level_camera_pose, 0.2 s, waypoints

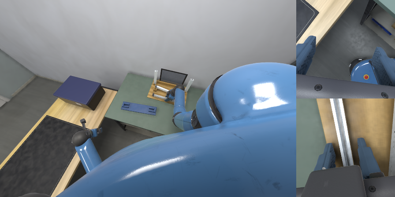R 189 890 514, -34 93 11, 32 0 95, 40. L -401 757 158, -23 91 35, 96 16 24, 94. Base. Head -26 60. Camera 1720, 0 87 50, 100 0 0
R547722378466593511532500595040 L400689289477591535596516524094 B500500500 E500500

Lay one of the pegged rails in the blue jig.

R547722379466593511532500595000 L400689290
